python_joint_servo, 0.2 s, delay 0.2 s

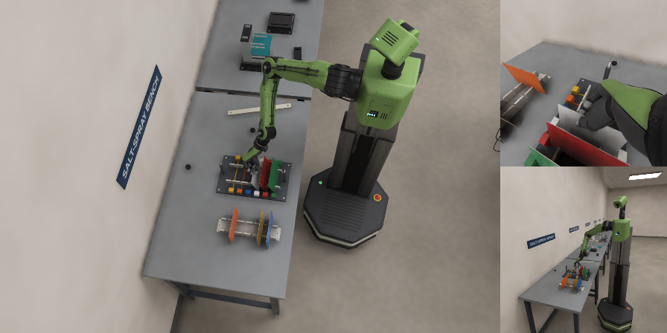R joints -47 58 101 -33 137, 282 -469 105, 41 32 -85, 27 -94 -22, 2, tips 15 39 125, 21 57 126, 4 56 125, -12 53 122. Torso joints 938. Base. Camera 1069 -81 1881, -40 -21 -89, -32 95 -8
arm.servo_j([-0.820, 1.006, 1.765, -0.570, 2.398])
arm.gripper.move(0.002)
arm.move_thumb(0.015, 0.039, 0.125)
arm.move_index(0.021, 0.057, 0.126)
arm.move_middle(0.004, 0.056, 0.125)
arm.move_ring(-0.012, 0.053, 0.122)
torso.move(0.938)
base.move(0.000, 0.000, 0.000)

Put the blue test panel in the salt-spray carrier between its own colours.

arm.servo_j([-0.928, 1.189, 1.844, -0.623, 2.586])
arm.gripper.move(0.015)
arm.move_thumb(0.015, 0.032, 0.125)
arm.move_index(0.021, 0.063, 0.126)
arm.move_middle(0.004, 0.061, 0.126)
arm.move_ring(-0.012, 0.061, 0.122)
